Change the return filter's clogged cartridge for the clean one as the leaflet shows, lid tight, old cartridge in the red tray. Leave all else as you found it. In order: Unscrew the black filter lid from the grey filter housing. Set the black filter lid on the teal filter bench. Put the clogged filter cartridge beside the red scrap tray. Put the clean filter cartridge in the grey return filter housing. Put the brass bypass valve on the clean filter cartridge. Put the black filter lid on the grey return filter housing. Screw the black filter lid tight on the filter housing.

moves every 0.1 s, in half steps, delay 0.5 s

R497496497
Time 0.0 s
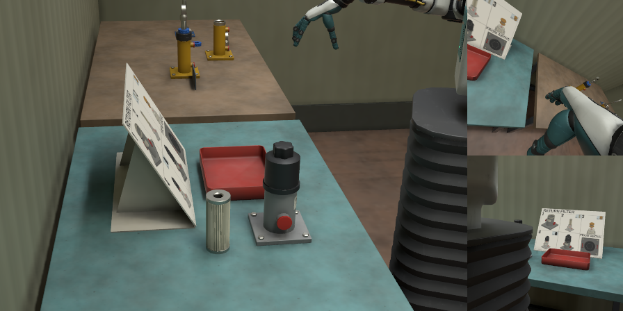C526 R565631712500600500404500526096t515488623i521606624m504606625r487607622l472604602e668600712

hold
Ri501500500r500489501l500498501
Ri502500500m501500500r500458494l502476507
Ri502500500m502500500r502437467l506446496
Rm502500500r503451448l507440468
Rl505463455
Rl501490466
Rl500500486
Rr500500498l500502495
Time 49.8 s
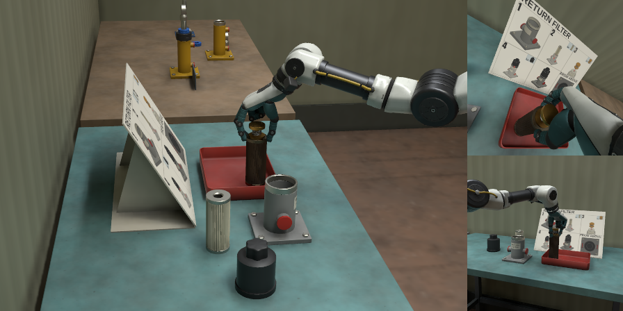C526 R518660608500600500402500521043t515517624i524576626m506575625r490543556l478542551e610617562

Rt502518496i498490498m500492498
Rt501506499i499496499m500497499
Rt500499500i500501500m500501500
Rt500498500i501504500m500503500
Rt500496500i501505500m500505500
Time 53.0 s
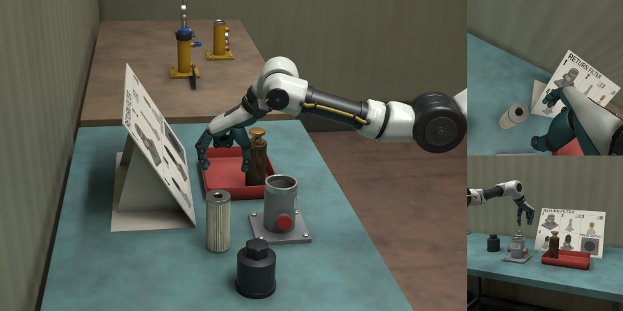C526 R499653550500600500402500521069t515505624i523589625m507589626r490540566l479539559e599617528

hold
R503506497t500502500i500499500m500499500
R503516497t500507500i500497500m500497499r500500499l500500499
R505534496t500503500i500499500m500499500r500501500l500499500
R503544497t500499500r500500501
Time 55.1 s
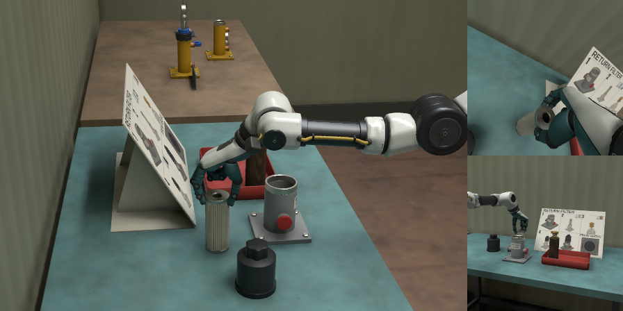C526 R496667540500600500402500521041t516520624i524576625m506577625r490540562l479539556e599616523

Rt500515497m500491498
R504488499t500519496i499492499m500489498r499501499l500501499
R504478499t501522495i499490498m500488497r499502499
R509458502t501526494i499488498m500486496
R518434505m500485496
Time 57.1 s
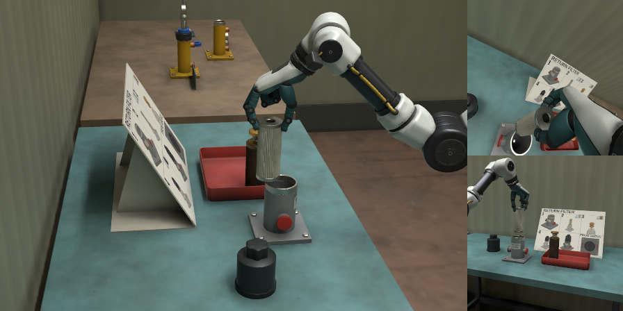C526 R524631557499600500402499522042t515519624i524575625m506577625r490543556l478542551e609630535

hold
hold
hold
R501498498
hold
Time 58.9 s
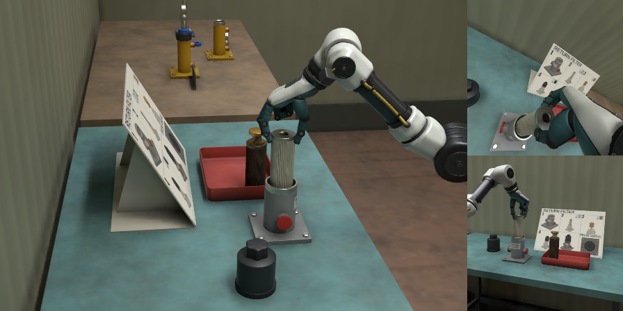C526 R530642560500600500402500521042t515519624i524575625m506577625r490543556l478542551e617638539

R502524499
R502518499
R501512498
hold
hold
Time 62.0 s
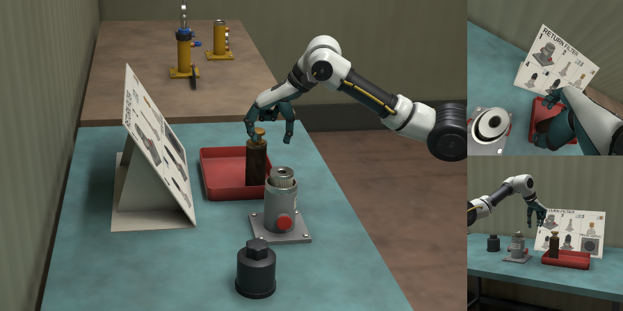C526 R524649584501600499402501521057t515511624i524583625m506583625r490540566l478539560e617631555

R498494515
hold
hold
R501496498
hold
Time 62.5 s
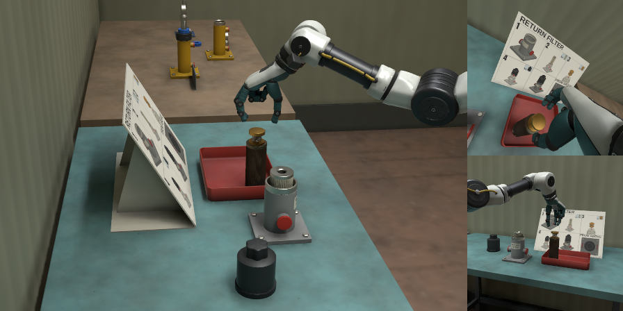C526 R519646605500600499402501521057t515511624i524583625m506583625r490540566l478539560e610616563

hold
R503508497t500501500i500499500m500499500
R503522497
R503538495
R503544495t500506500i500494500m500494500
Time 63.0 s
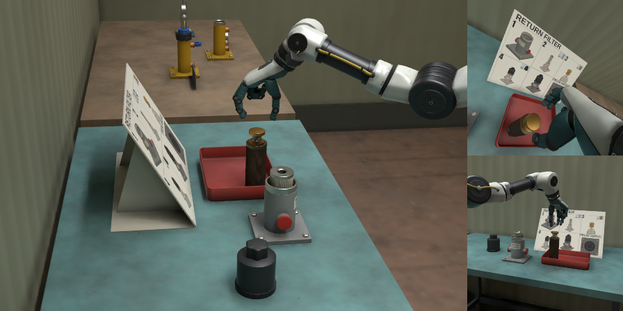C526 R519646608500600500402500521057t515511624i524583625m506583625r490540566l478539560e609613563

R503538495t500512500i500488500m500488500
R503524497t500512500i500488500m500488500
Rt500506500i500497500m500497500
Rt500506499i500498500m500498499r500500499l501500499
Rt501519495i499492498m500492497r500500497l501500497
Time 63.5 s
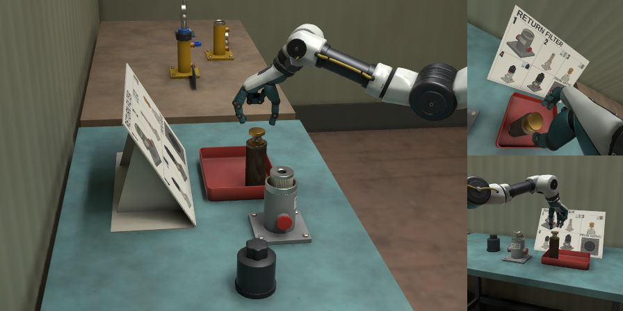C526 R518650608500600500402500521056t515511624i524582625m506582625r490540566l478539560e609614563

Rt503531490i498484496m500485495
Rt503530489i498483495m500485494r500500497l501500497
R501492498t503532489i498481495m500482494r500500497l501500497
R503482497t503531489m499483494
R503468497t502530490m499484495r500500497l500500498
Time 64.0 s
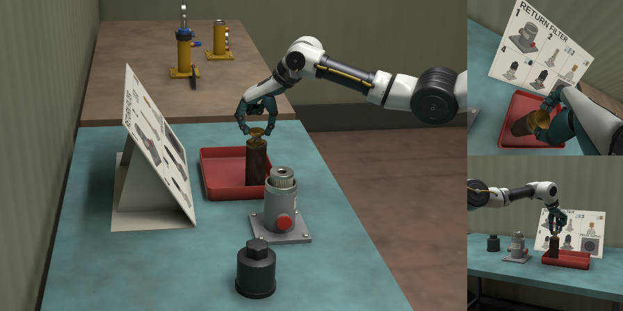C526 R518656607500600500402500521035t515522625i524572625m506572625r490540566l479539560e610616562

R505450494t502528491i498485496m500487496l500500498
R508446477t502524492i498487496m500488496r500501497
R515454450t502521494i498489498m500490497l500501498
R523468421t502519495i498490498m500491497
R529478398t502518495r499501499l500501499
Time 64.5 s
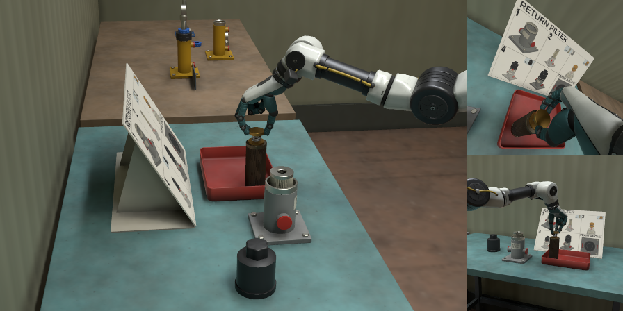C526 R518656607500600500402500521031t515524624i524570625m506570625r490540561l479539555e610616562

R531484385t502517496i499490498l500501499
R532488378t501516496m500492497r500501499
R530490381t501518495i498490497r500501499l500501499
R529494385
R526496401
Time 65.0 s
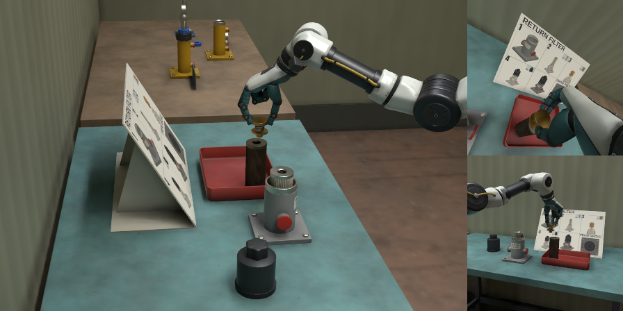C526 R520646600500600500402500522032t515523624i524570626m506570625r490541557l479540552e612621561

R523498421t502522494i499489497m500490497r500501500
R515498446t502525493i499487497m500489496
R511498466
R505496482
hold
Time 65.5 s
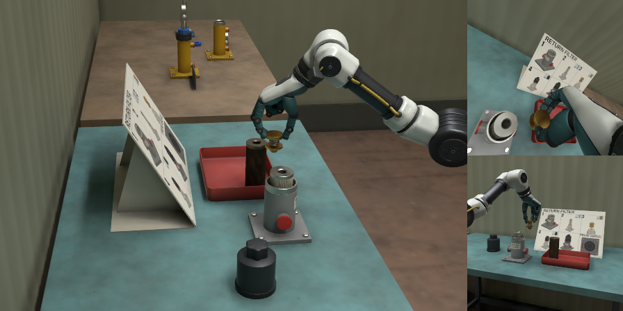C526 R527644573499600500402499522032t515523624i524570625m506570625r490542556l478541551e617635548

hold
Rt502523494i498488497m500490497
hold
R501496498t502522494i498489497
R501506498t502521494
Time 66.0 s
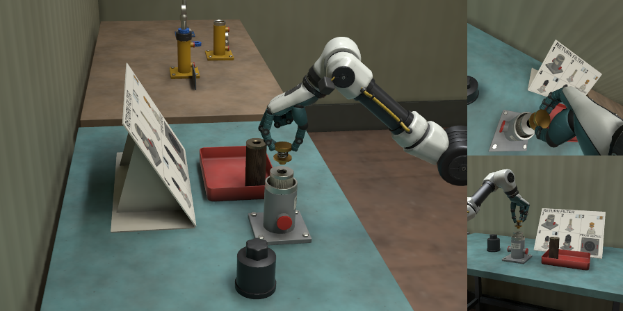C526 R530645560500600500402500522032t515523624i525569625m506570625r490543556l478542551e619640539

R501516498t502520495m500491497
R503522497i498490497
R504522499
R504518499
R501516498
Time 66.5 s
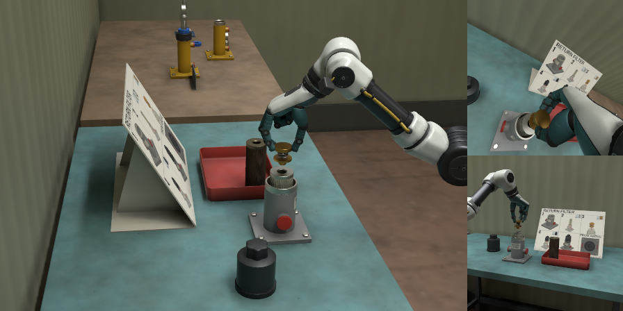C526 R530645560500600500402500521032t515523624i525569625m506570625r490543556l478542551e618640539

R501512498t503522494i498489497m500490497
R501510498
R501504498
hold
hold
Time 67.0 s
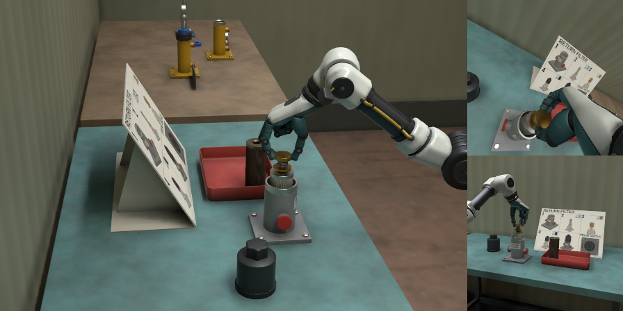C526 R531650560500600500402500521032t515523624i524570625m506570625r490543556l478542551e621642539

Rt501512498i499494499m500495499
R503498497t501500500i500500501m500499500
Rt500498500i500502500m500502500
Rt500496500i500504500m500504500
Rt500490500i500510500m500511500r500499502l500499501
Rt500489500i500513500m500514500r500499504l501498505
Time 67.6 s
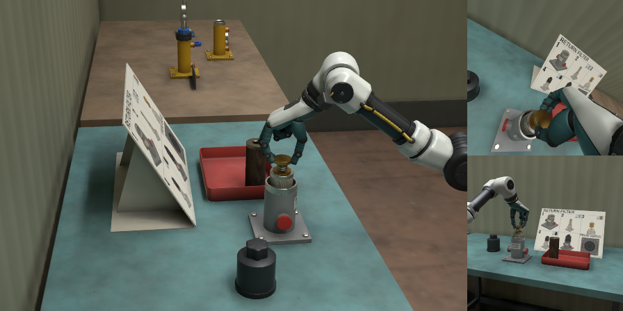C526 R530652560500600500402500522032t516523624i524570625m506570625r490543556l478542551e621642539

Rt500493500i500508500m500509500l500499504
Rt499497500m500503500r500499506l500499503
R501492498500498500500i500501500l500499504
R501480498500492500500r500499505l501499504
R500466494500482500500r500500502l501500503
R495458476500470500500r500500502
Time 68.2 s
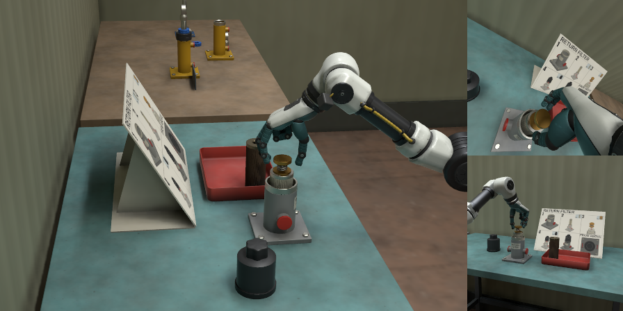C526 R531653560500600500402500521057t516511625i524582626m507583625r490542559l479540554e622643539

R488460451500460500500l500500501
R481474418500448500500
R474492395500438500500
R470510382500432500500
R470522382501430502500
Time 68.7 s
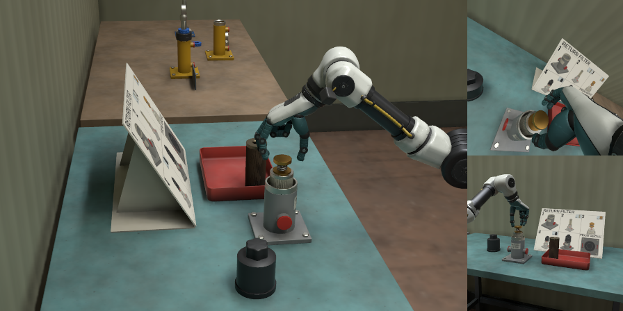C526 R530649560500600500401500514060t515510625i524584626m507584625r490541565l479539559e621641540

R472536387500430500500
R473544391498430501500
R474550397498432501500
R477550405499438502500
R482542422501450502500
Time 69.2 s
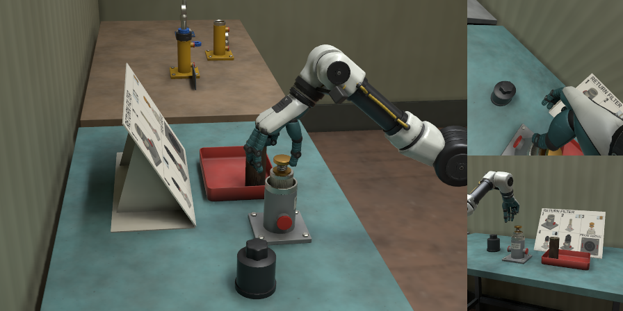C526 R524647538501600500406501467060t515510625i524584626m507584625r490541566l479539560e614637533

R488530443501464502500
R494518466500476500500
R498508480498486501500
hold
hold
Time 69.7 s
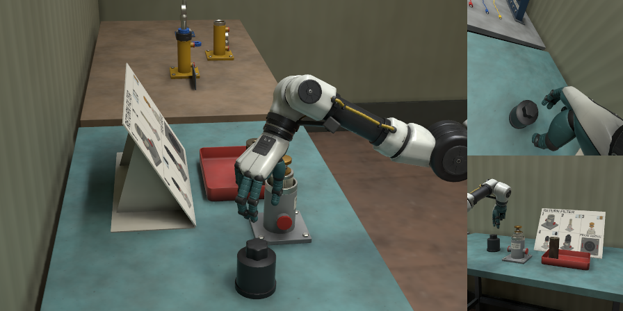C526 R518658514500600500437500422060t515510625i524584626m507584625r490541566l479539560e607629522

hold
R501504496t500501500m500499500
R498516494t500506500i500497500m500497500r500500498l500500499
R498532494t500502500i500499500m500499500r500500499l501500500
R499544496t500499500r500499500
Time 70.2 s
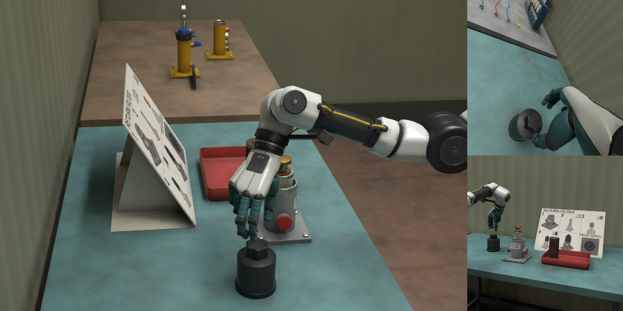C526 R516662508500600500450500414060t515510625i524584626m507584625r490541566l479539560e603623519

R501546498m500501500r500500501l500500501
R501538498t500505500i500494500m500494500
R501524498t500511500i500488500m500488500
R503512497t500512500i500488500m500488500
Rt500500499i500499500m500500499
R503500497t501508498i499498499m500498498r500500499l500500499
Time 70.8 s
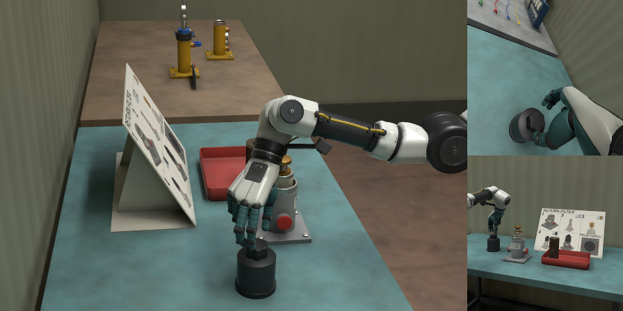C526 R515668507500600500450500414056t515512625i524583626m506583625r490540565l479539559e603623519

Rt502522495i498491498m499492497r500500497l501500497
Rt504534490i498484496m499485495
Rt503532490r500500497l501501497
R502492499t503533489i498481495m500483495r500500497l501501497
R502480499
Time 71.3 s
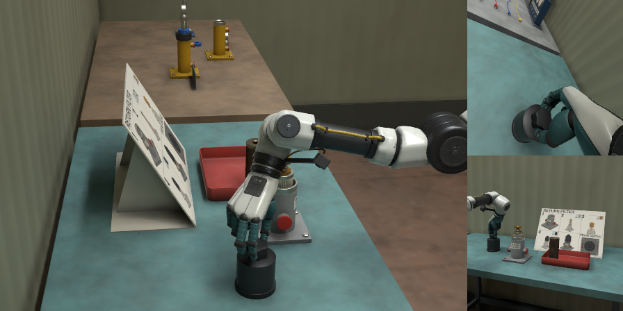C526 R515674507500600500449500414041t515518625i524574626m507574626r490540566l479539560e603623519

R504458505r500500497l500500498
R506432515501502502500m500483494l500500498
R511414532r499500497l500500498
R516404547500504500500
R519402557t502532490r500501498l500501498
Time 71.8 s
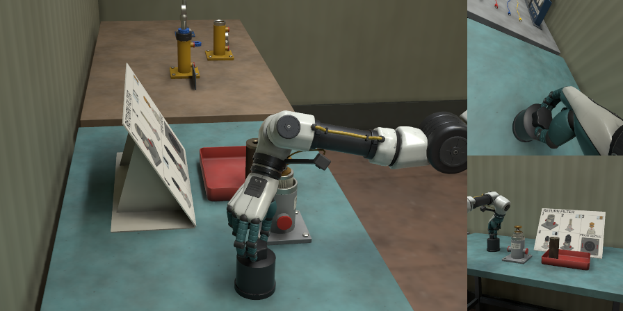C526 R515675507500600500450500414038t515521624i523574625m506573624r490540563l479539556e603623519

R520402563
R521402565502502499500t502531491i499483496m499484495l500501499
R521402565502504499500t502530491r499501499l500501499
R521406567
R522410571499502498500t502530491i498484496m500485495r500501499
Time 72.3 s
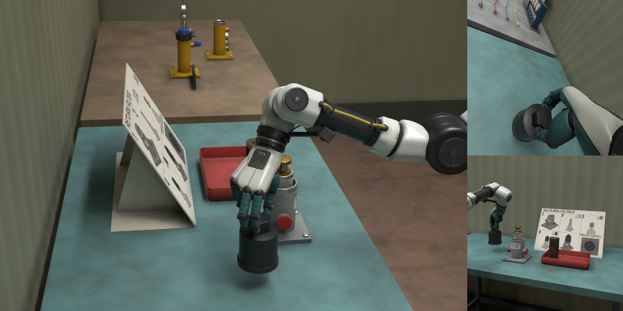C526 R517660512499600500448499414038t515521624i523573625m506573625r490540558l479540553e604625522

R525422578499502498500t502529491i498485496r500502499
R527436588500504500500m500486495
R529454594
R530470596500502500500
R526482582500502500500
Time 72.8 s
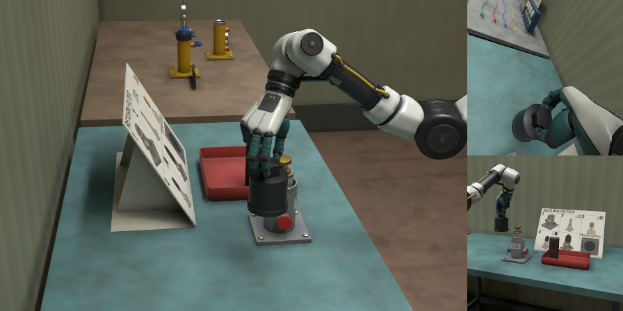C526 R521638528499600500446500416038t515520624i524573625m506573625r490542556l478541551e602621533

R522490562
R516494539
R511496522
R507496510
hold
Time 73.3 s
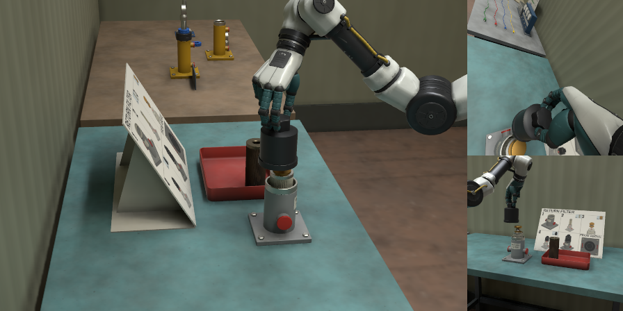C526 R527625550500600500444500417038t515520624i524573625m506573625r490543556l478542551e603615549

hold
R501494498
Rt501528492
hold
R503496497
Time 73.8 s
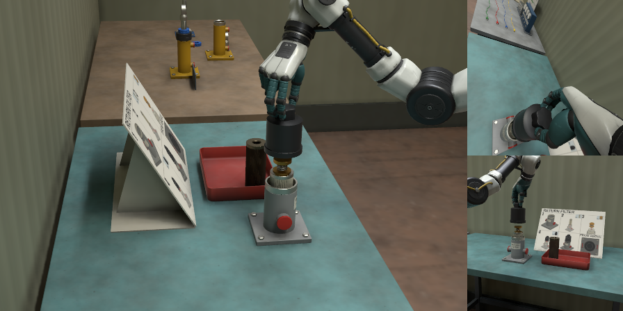C526 R530624560500600500444500417038t515520624i524573625m506573625r490543556l478542551e606614557

R501506498
R502518499
R502538499
R502552499
R501560498
R501556498
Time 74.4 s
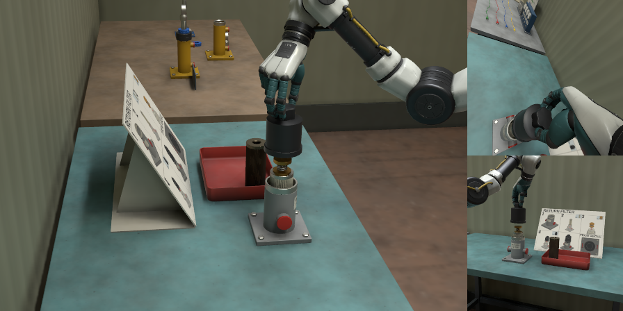C526 R530624560500600500444500417038t514520624i524573625m506573625r490543556l478542550e606614557

R503544497
R503530497
R503520497t503529492i498486497
R501516498
R503514497
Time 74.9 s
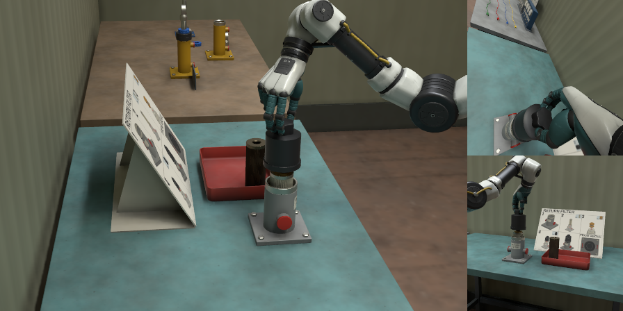C526 R530634561500600500444500417038t514520624i524573625m506573625r490543556l478542550e608619556

R503510497
R503504497
R500500500
hold
Rt502529491i498484496m500485495
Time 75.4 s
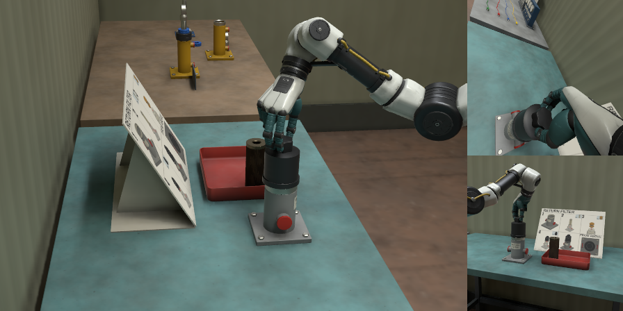C526 R530643561500600500444500417038t514520624i524573625m506573625r490543556l478542551e611622556

hold
R500500500500514500500
R501500498500536500500t501530491
R502500499500566500500
R502500499500596500500
